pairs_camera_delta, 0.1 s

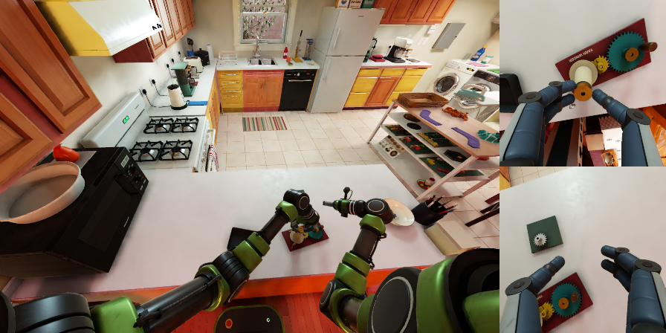R 423 192 843, 6 16 99, 99 13 -8, 54, tips 0 -36 146, 12 35 147, -12 35 147. L 241 295 785, -2 69 73, 97 19 -16, 24, tips 0 23 145, 12 -18 146, -12 -19 146. Base. Camera 1808, 1 -69 -72

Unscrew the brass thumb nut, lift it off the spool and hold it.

R: position x=+0 y=+0 z=+0 rotation rx=-0.1 ry=+0.0 rz=+0.0 grip=+1 thumb thumb_x=+0 thumb_y=+0 thumb_z=+0 index index_x=+0 index_y=+0 index_z=+0 middle middle_x=+0 middle_y=+0 middle_z=+0 | L: position x=+1 y=-1 z=+0 rotation rx=-0.5 ry=+23.8 rz=+24.2 grip=+3 thumb thumb_x=+0 thumb_y=+0 thumb_z=+0 index index_x=+0 index_y=-3 index_z=+0 middle middle_x=+0 middle_y=-3 middle_z=+0 | base forward=+0 left=+0 turn_left=+0.0
